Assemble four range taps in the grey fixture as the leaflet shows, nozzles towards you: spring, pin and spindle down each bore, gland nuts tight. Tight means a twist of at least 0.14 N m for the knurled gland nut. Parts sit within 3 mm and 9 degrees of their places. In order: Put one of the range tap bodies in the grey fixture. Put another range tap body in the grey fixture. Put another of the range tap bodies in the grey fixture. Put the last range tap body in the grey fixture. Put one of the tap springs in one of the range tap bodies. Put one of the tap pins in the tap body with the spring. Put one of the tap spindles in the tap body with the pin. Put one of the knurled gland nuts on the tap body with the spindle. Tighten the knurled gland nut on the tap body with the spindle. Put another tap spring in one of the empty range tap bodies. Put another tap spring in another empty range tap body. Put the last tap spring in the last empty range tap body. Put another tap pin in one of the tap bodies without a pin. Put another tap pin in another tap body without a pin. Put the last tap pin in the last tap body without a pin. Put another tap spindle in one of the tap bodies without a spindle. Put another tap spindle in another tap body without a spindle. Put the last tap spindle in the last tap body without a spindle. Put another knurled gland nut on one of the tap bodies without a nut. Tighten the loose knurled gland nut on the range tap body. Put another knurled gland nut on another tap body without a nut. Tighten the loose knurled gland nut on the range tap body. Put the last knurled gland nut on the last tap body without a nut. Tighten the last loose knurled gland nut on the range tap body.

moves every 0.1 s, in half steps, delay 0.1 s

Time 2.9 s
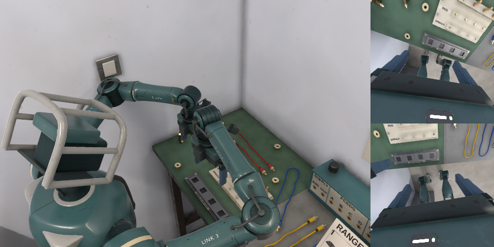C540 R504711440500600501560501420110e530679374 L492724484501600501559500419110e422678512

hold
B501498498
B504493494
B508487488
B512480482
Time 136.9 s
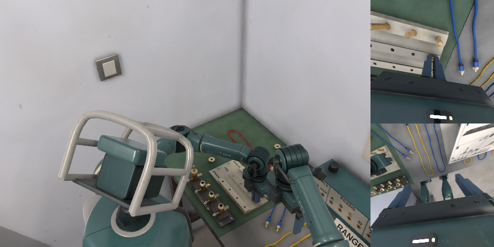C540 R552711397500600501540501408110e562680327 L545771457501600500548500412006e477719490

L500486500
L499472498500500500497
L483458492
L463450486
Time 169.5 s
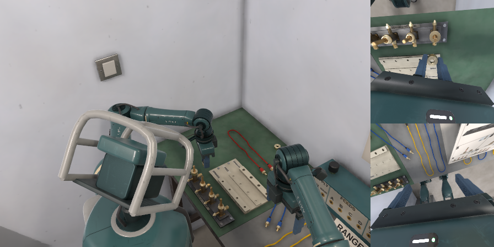C540 R552711397500600501540501408110e562680327 L501751487499600500474500596025e428699502

L485468439499438503500
L487474437498444501500
L489490448498460501500
L490506466498478501500
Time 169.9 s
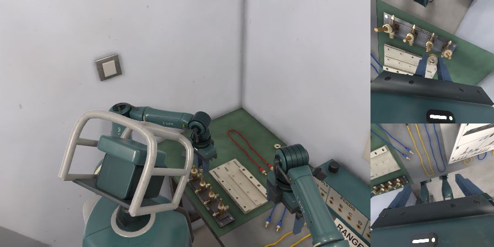C540 R552711397500600501540501408110e562680327 L498745474499600498436501577025e429699503

L494510483
L499504494500498500500
hold
hold
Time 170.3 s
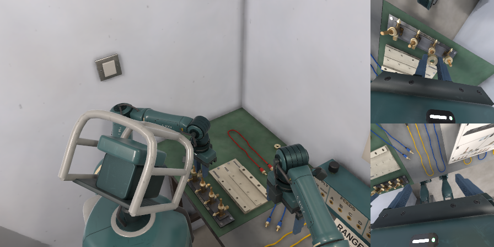C540 R552711397500600501540501408110e562680327 L497746471498600498432500573025e430699503

L500500500
L500504500
L499510498498500501500
L499512498
L500512500
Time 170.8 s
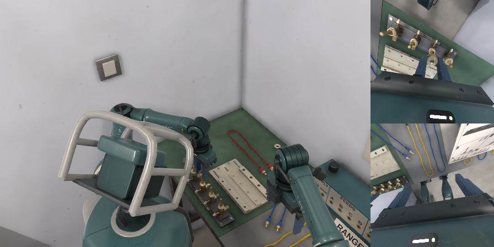C540 R552711397500600501540501408110e562680327 L497747471498600497432501573025e430700503

L500512500
L500512500
L500512500
L500512500
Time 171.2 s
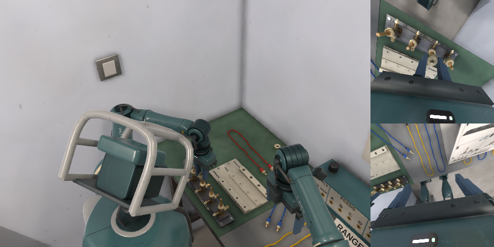C540 R552711397500600501540501408110e562680327 L497750471498600497432500573025e430700503

L500510500
L500510500
L500512500
L500512500
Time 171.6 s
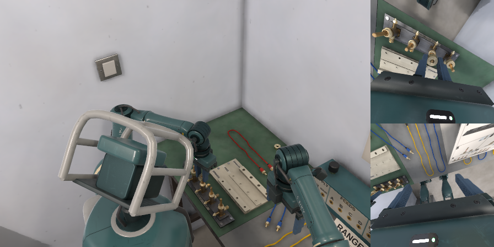C540 R552711397500600501540501408110e562680327 L497752471498600497432501573025e429701503

L500512500
L500510500
L500510500
L500512500
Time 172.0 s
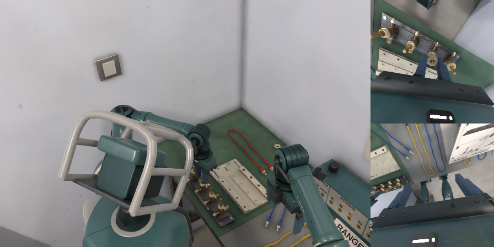C540 R552711397500600501540501408110e562680327 L497755471498600497432501573025e429701503

L502512499
L502512499
L500510500
L500510500
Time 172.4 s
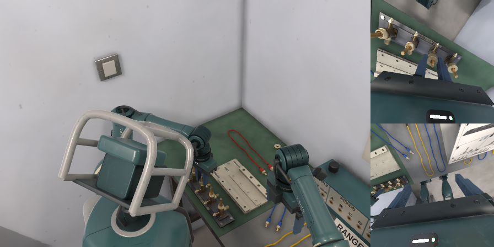C540 R552711397500600501540501408110e562680327 L498757471498600497432501573025e429702502

L500512500
L500512500
L500500500
hold
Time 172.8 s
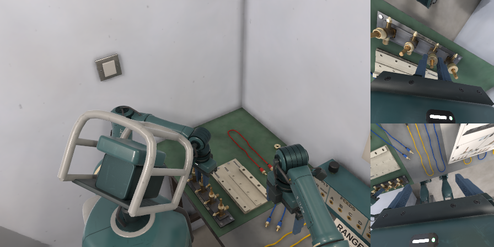C540 R551711397500600501540501408110e562680327 L497758471498600498432500573025e429702502

hold
hold
hold
hold
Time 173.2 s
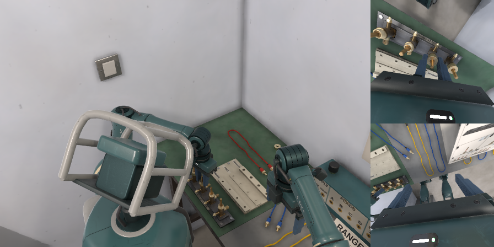C540 R552711397500600501540501408110e562680327 L498758471498600498432501573025e429702502

L500500500500544500500
L499500498499590498500
L501500497499612498500
L501500497497614499500
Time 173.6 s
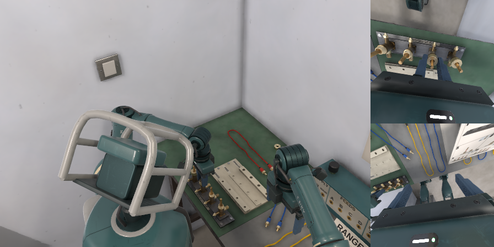C540 R552711397500600501540501408110e562680327 L497758471498600499467501594025e429702502

L501500497496614498500
L501500497496612498500
L501500497496614498500
L501500497496614498500
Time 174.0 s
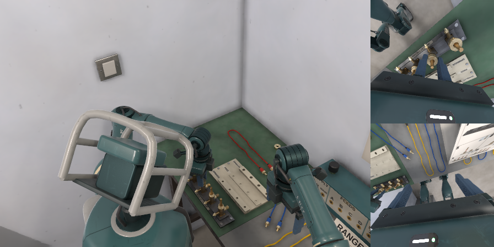C540 R552711397500600501540501408110e562680327 L497758471498600500546501589025e429702502

L501500497494614499500
L501500497497612499500
L501500497497614499500
L501500497497614499500e501492502
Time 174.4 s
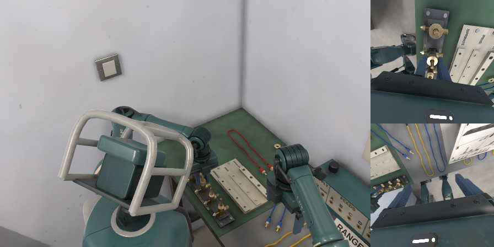C540 R552711397500600501540501408110e562680327 L497758471498600500596501527025e429702502

L501500497497614499500
L499500498497614499500
L499500498497614499500
L499500498497614499500
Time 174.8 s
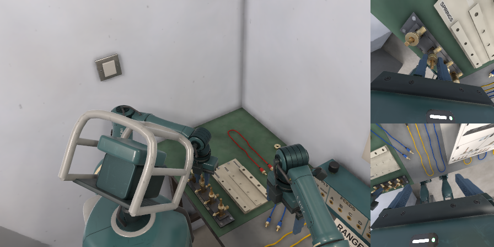C540 R552711397500600501540501408110e562680327 L497758471499600500585501447025e430702503

L499500498497614499500
L499500498497614499500
L499500498497614499500
L499500498497606499500
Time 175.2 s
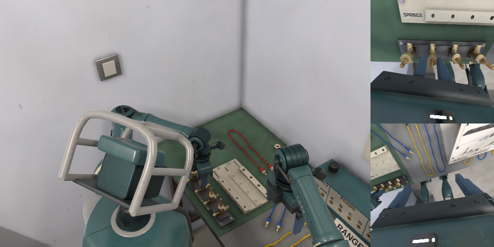C540 R552711397500600501540501408110e562680327 L497758472500600500519500402025e429702503

L501500497497568499500
hold
hold
hold
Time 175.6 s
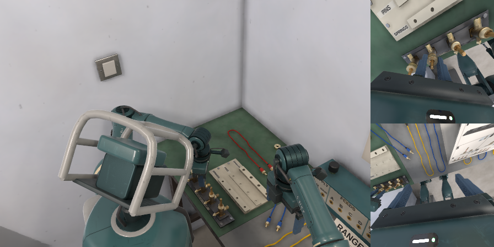C540 R552711397500600501540501408110e562680327 L497758472500600499479499402025e429702502

L499500498498456501515
L501500497498410501508
L501500497498388501500
L500500500501386502500
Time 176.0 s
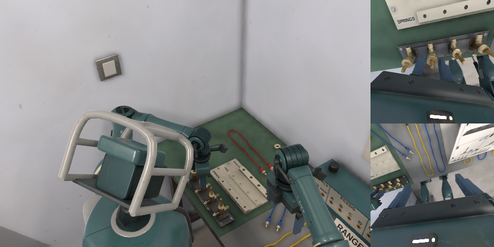C540 R552711397500600501540501408110e562680327 L497758471500600499519499402033e429702502

L498500501501386502500e500492500
L500500500501388502500
L500498500501386502500
L500500500501386502500
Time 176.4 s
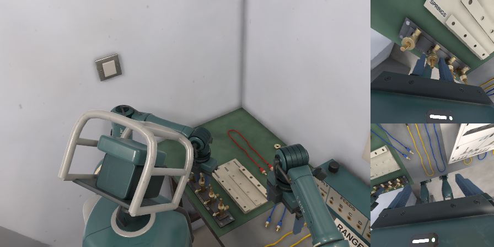C540 R552711397500600501540501408110e562680327 L497758471499600499585501447033e429701503

L500500500501386502500
L500500500501388502500
L500500500501388502500
L500500500501386502500
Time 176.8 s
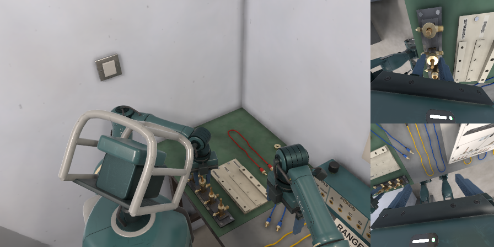C540 R552711397500600501540501408110e562680327 L497758471498600499597502526033e429702502

L500500500502386503500
L500500500502388503500
L500500500503388501500
L500500500503386501500
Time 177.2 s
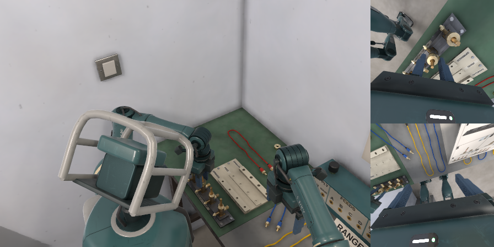C540 R552711397500600501540501408110e562680327 L497758471497600498547503588033e430702502

L500500500501388502500
L500500500501388502500e498494501
L500500500501388502500
L500500500501388502500
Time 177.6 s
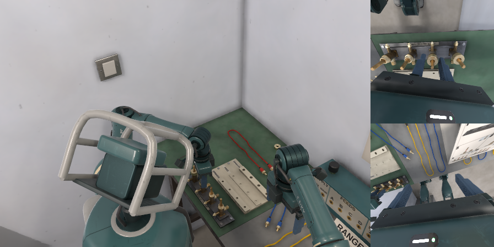C540 R552711397500600501540501408110e562680327 L497758471498600498467501595033e429702502

L500500500502386503500
L500500500502386503500
L500500500501386502500
L500500500503388501500
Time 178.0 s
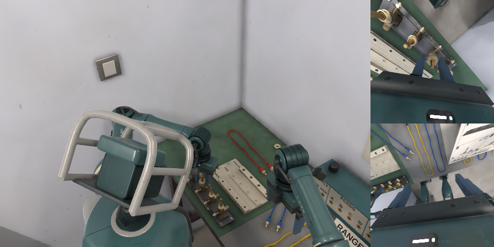C540 R552711397500600501540501408110e562680327 L498758471498600497409499541033e429703502

L500500500503388501500
L500500500501388502500
L500500500501388502500
L500500500501394502500e503496501
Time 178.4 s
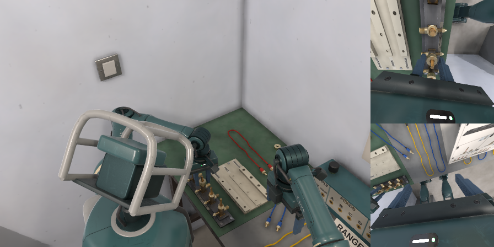C540 R552711397500600501540501408110e562680327 L497758471500600498408499461033e429703502

L500500500501432502500
hold
hold
L500502500500500500500
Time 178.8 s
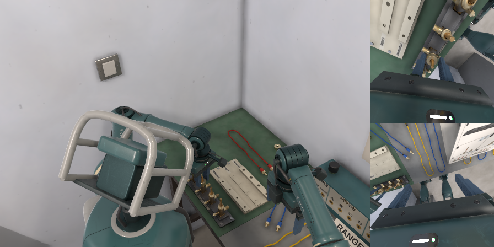C540 R552711397500600501540501408110e562680327 L497758471499600498430498428033e429702502

hold
hold
L500500500499546498481
L500500500497592499500
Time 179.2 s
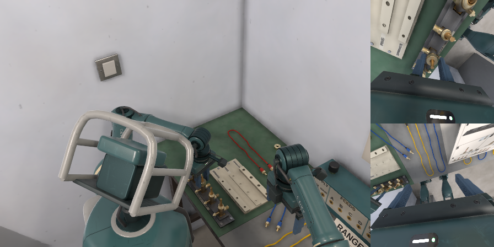C540 R552711397500600501540501408110e562680327 L497759471500600498428498430031e429703502

L500500500497612499500
L501498497499614498500
L501498497499612498500
L501498497499612498500
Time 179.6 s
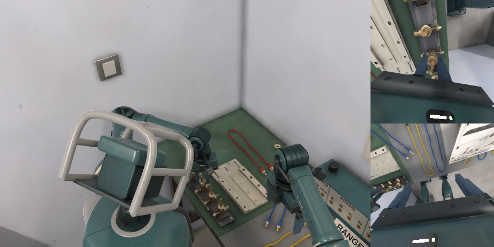C540 R552711397500600501540501408110e562680327 L497759471499600498400499503025e429703502

L500498500496612498500
L500498500496614498500
L502500499496614498500
L501500497498614497500e500492500
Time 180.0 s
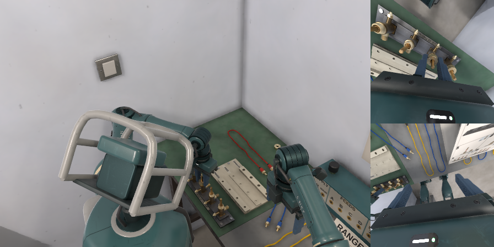C540 R552711397500600501540501408110e562680327 L497759471498600498433500574025e429703502

L501500497496614498500
L501500497496614498500
L501500497496614498500
L501500497496614498500
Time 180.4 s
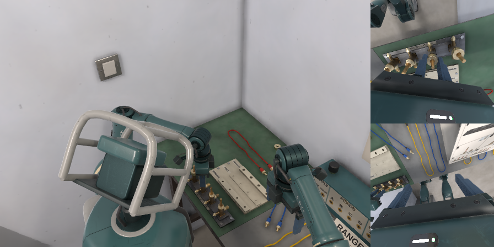C540 R552711397500600501540501408110e562680327 L497759471497600499509501600025e430702502

L501500497496614498500
L500500496497614499500
L500500496497614499500
L498500497496614500500
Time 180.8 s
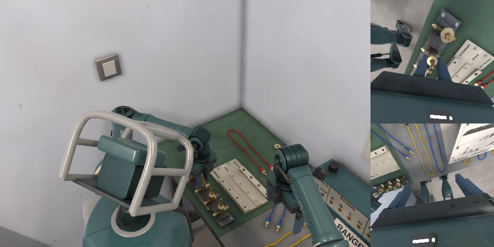C540 R552711397500600501540501408110e562680327 L497759471498600500579501561025e429702502

L499500498496614500500
L499500498497612499500
L499500498497612499500e503492501
L499500498497614499500
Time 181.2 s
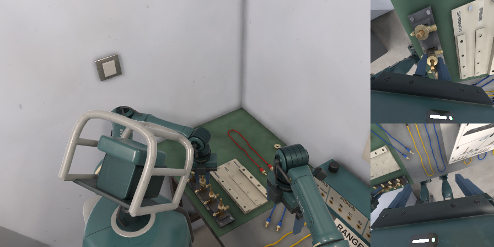C540 R552711397500600501540501408110e562680327 L497759471499600500599501484025e429702502

L499500498497614499500
L499500498499614498500
L499500498499612498500
L500500500497612499500
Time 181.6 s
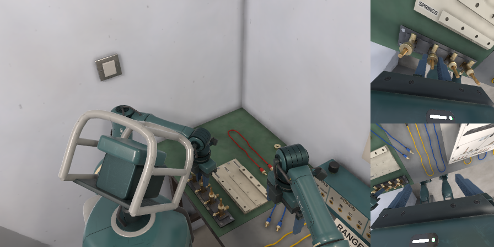C540 R552711397500600501540501408110e562680327 L497759471500600500556500417025e429701502

L500500500497614499500
L499498498497606499500
L501500497499568498500
hold
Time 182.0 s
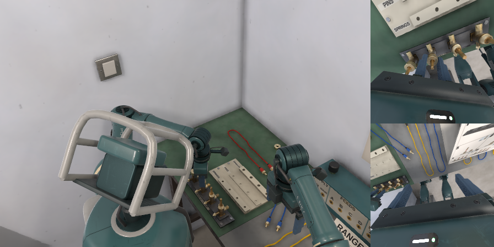C540 R552711397500600501540501408110e562680327 L497759472500600499483499401025e429702502

hold
L501498497498500501500
hold
hold
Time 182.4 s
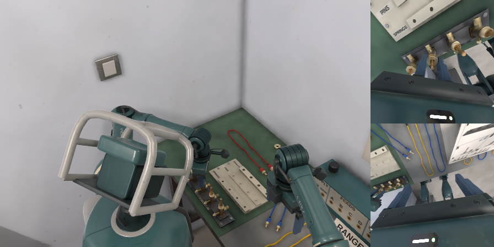C540 R552711397500600501540501408110e562680327 L497759471499600499478499403025e430702503

hold
L499498498499454498514
L499498498500408500508
L501498497501388502500
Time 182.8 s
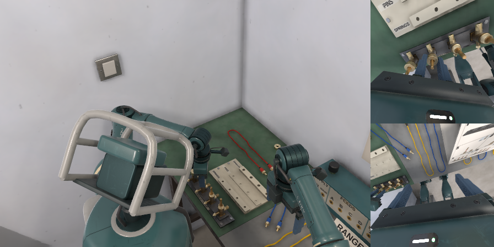C540 R552711397500600501540501408110e562680327 L497759471500600499499499400030e430702503

L503500501501386502500
L501500502501386502500
L498500501501386502500e498492501
L498500501501388502500
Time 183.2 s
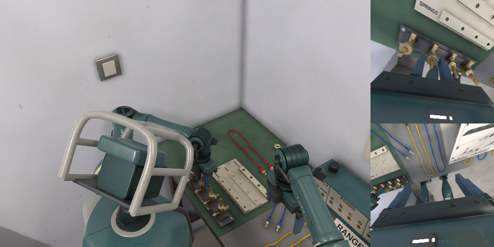C540 R552711397500600501540501408110e562680327 L497758471499600500572501431033e430702502

L500500500501388502500
L499502498501386502500
L500500500503386501500
L500500500503386501500
